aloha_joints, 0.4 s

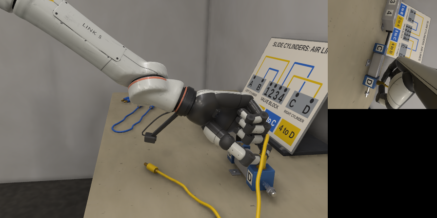R joints 2 36 92 -136 23 59, 872 -132 65, 45 -76 -48, 84 53 -5, 1, tips 25 51 155, 25 83 157, 9 64 89, -15 62 79, -32 59 72. Torso joints 447. Base. Camera 533 -594 332, 24 93 -28, 97 -25 0
[0.030, 0.631, 1.602, -2.378, 0.397, 1.033, 0.00, 0.025, 0.051, 0.155, 0.025, 0.083, 0.157, 0.009, 0.064, 0.089, -0.015, 0.062, 0.079, -0.032, 0.059, 0.072, 0.447, 0.000, 0.000, 0.000]

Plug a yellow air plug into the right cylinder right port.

[0.029, 0.629, 1.601, -2.371, 0.398, 1.025, 0.07, 0.024, 0.044, 0.155, 0.024, 0.089, 0.156, 0.009, 0.063, 0.094, -0.015, 0.061, 0.083, -0.032, 0.058, 0.074, 0.447, 0.000, 0.000, 0.000]
